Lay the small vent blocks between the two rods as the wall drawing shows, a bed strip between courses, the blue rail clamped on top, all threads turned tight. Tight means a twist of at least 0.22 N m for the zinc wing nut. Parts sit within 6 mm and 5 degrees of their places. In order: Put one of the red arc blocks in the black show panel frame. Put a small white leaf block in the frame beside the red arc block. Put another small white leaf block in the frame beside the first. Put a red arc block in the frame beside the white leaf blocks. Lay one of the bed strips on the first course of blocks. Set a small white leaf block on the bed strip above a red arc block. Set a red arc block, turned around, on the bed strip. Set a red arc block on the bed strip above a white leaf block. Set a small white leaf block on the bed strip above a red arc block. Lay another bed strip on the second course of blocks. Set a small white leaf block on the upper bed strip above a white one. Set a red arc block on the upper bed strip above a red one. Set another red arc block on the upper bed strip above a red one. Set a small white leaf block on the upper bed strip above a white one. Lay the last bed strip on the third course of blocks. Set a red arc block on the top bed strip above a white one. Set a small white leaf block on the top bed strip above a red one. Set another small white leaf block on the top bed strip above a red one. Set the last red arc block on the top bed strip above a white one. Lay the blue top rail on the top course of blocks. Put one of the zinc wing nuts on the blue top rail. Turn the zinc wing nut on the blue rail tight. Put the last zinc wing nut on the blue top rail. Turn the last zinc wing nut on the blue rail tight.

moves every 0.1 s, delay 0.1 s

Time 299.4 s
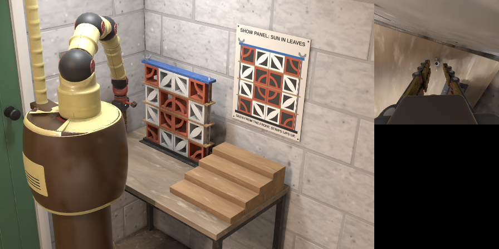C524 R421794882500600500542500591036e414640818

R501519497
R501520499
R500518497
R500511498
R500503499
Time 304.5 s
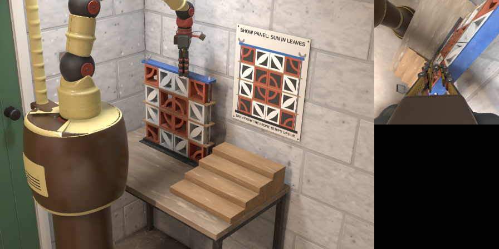C524 R506686819499600500511500599018e445561755

R547480489500495499500
R542487490500495499500
R534498493500496499500
R524508495
R514515496500499499500
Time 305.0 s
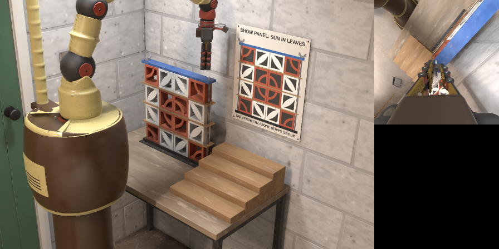C524 R528681814498600500502500600018e455565755

R504515498
R499511499
hold
hold
hold
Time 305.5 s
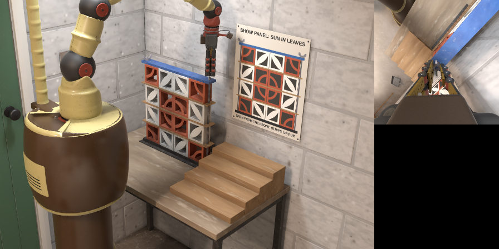C524 R530687814499600500502500600018e457567756

hold
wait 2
R499499499
hold
R499499499
hold
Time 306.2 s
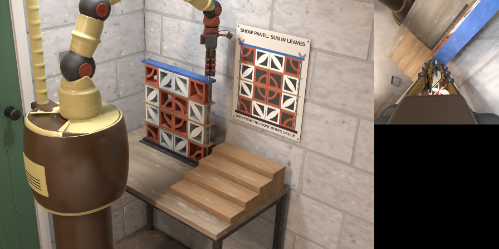C524 R530687814499600500502500600018e457567757

hold
R500501499
R499503500
R499504500
R499503499
R499502498
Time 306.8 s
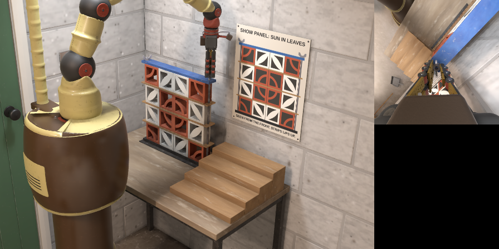C524 R530689815499600500502500600018e458568757

hold
hold
hold
hold
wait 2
R499497498
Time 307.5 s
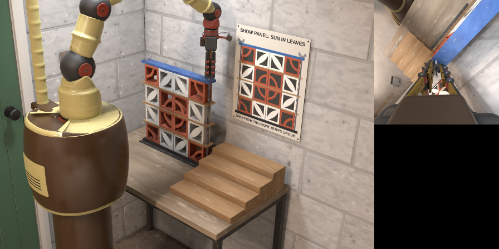C524 R530689815499600500502500600018e458568757

hold
hold
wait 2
R500500499500502500500
R500500499500504499500
R500501499500505499500
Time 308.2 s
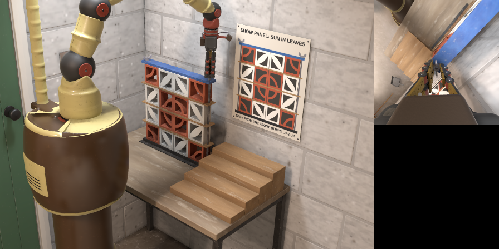C524 R530690815499600500504500600018e458568757

R499500499500506500500
R499500499500506500500
R500500499501505500500
R500501498501506500500
R500501498500507500500
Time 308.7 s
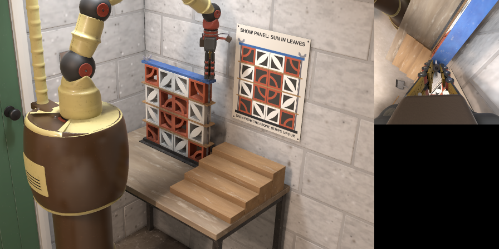C524 R530691815500600500514500599018e458569757

R500500499500511500500
R500500499500517500500
R500501499500528500500
R500501499500538500500
R500500499500544500500
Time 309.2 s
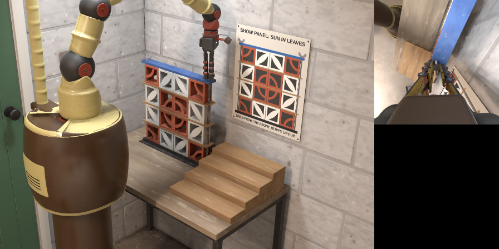C524 R530691815500600500547500589018e458569758

R500500499500545500500
R499500499500545500500
R499500499500544500500
R499500499501544501500
R499500499501545501500
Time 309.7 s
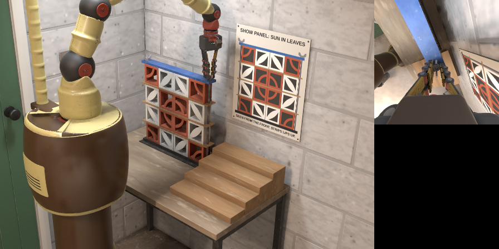C524 R530691815500600500596500528018e458569758

R499500499500545500500
R499500499500545500500
R499500499500535500500
R499500499501518500500
hold
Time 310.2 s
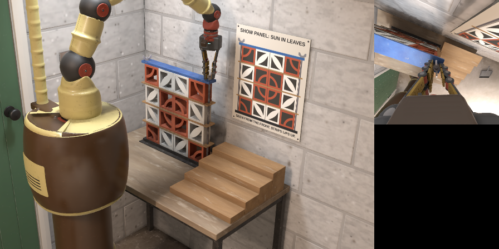C524 R530691814500600500591500458018e458569758

hold
R499500499500500500538
hold
hold
hold
hold
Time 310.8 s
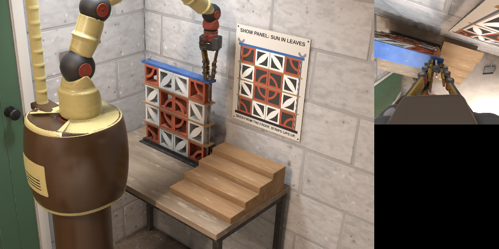C524 R530691815500600500590500457022e458569758

hold
hold
hold
hold
hold
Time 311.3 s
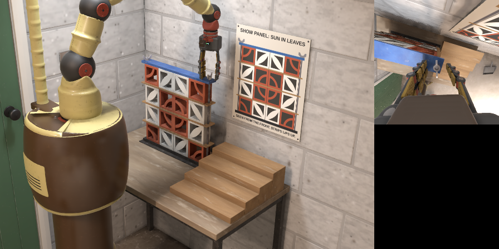C524 R530691815500600500590500457056e458569757

R500498499
R498492500
R494487500
R488488499
R481493497
R474496497
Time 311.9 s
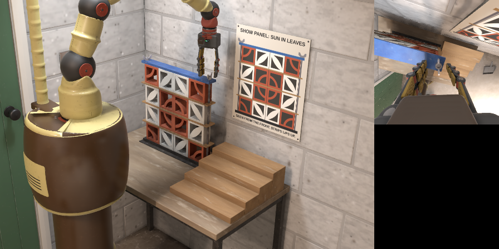C524 R527688815500600500590500457056e454566756

R469497500
R472498511499500501500
R477500522
R492501530
R510499530
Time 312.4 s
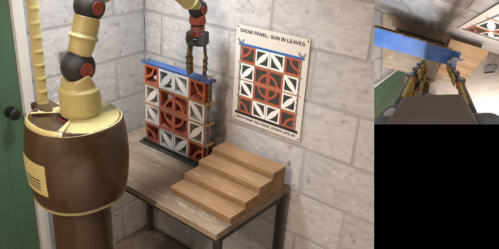C524 R514687821500600499590499457056e449565760

R525500517
R532500502
R529498484
R518497472
R501496467
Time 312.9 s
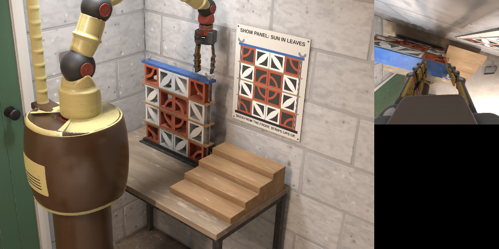C524 R527688824499600499590500457056e457569761

R486497470
R475498482
R468500494
R471499511
R478500523
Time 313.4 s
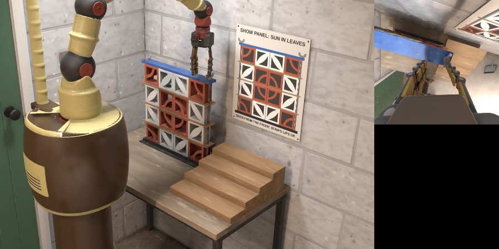C524 R519687815501600500590499457057e449563756

R494500531
R511500530
R525500518
R531499502
R528497484
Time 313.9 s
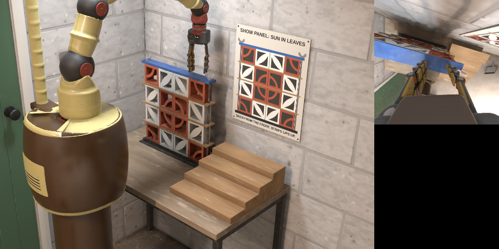C524 R522688828499600499590500457056e455570763

R518497472
R502497467
R486498470
R475498482
R468499494
